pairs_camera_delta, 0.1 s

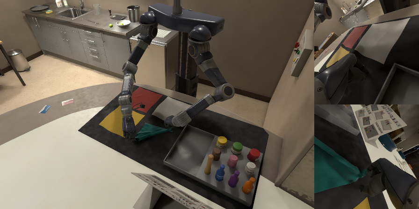R -157 208 1218, -6 85 53, 30 52 -80, 26, tips 15 19 125, 15 75 125, 6 44 74, -10 40 66, -22 39 60. L 104 155 1260, 4 73 68, 49 58 -65, 0, tips 7 -51 122, 19 -37 120, 6 -46 63, -10 -43 56, -22 -42 51. Base. Camera 989, -4 -74 -67

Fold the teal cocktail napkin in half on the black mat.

R: position x=+0 y=-3 z=-2 grip=-1 thumb thumb_x=+0 thumb_y=+0 thumb_z=+0 index index_x=+0 index_y=+0 index_z=+0 middle middle_x=-1 middle_y=+0 middle_z=+0 ring ring_x=+0 ring_y=+0 ring_z=+0 little little_x=+0 little_y=+0 little_z=+0 | L: thumb thumb_x=+10 thumb_y=-16 thumb_z=-6 index index_x=+1 index_y=+9 index_z=-6 middle middle_x=+0 middle_y=+1 middle_z=+0 ring ring_x=+0 ring_y=+0 ring_z=+0 little little_x=+0 little_y=+0 little_z=+0 | base forward=+0 left=+0 turn_left=+0.0
